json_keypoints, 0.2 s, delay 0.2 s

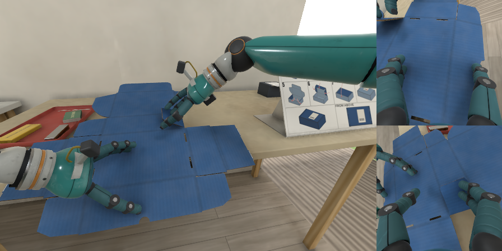R 606 -40 894, 26 70 -67, 96 -26 9, 77, tips 0 -48 145, 12 46 147, -12 46 147. L 487 61 805, 40 -71 -57, -88 -13 -46, 126, tips 0 75 146, 12 -74 147, -12 -74 146. Base. Head -11 26. Camera 198 -17 1060, 88 -17 -44, -19 -98 0
{"right": {"points": [574.9, -124.1, 974.4, 559.5, -27.6, 889.6, 652.1, -53.1, 898.7], "thumb": [0.0, -47.6, 145.5], "index": [11.5, 45.6, 147.2], "middle": [-11.5, 46.5, 146.6]}, "left": {"points": [438.4, 146.2, 873.2, 422.5, 50.8, 771.3, 551.2, 70.2, 837.8], "thumb": [0.0, 75.1, 145.7], "index": [11.5, -74.1, 146.5], "middle": [-11.5, -74.4, 146.5]}, "base": [0.0, 0.0, 0.000], "head": [-0.191, 0.454]}

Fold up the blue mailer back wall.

{"right": {"points": [573.8, -185.6, 970.0, 560.9, -77.4, 900.4, 652.9, -104.8, 907.3], "thumb": [0.0, -47.7, 144.7], "index": [11.5, 45.9, 146.8], "middle": [-11.5, 46.4, 146.7]}, "left": {"points": [439.8, 146.5, 870.2, 426.8, 52.1, 770.1, 548.3, 70.2, 831.4], "thumb": [0.0, 72.4, 147.0], "middle": [-11.5, -67.0, 149.1]}, "base": [0.1, 0.0, 0.000]}
